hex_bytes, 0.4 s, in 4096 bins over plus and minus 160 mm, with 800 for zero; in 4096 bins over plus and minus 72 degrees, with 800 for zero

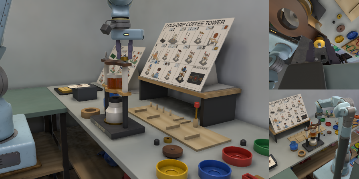R -47 61 825, 0 100 0, 98 0 -22, 26. Camera 1146, 0 21 98, 100 0 0

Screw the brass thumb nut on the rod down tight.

874828802803804CD6C3E
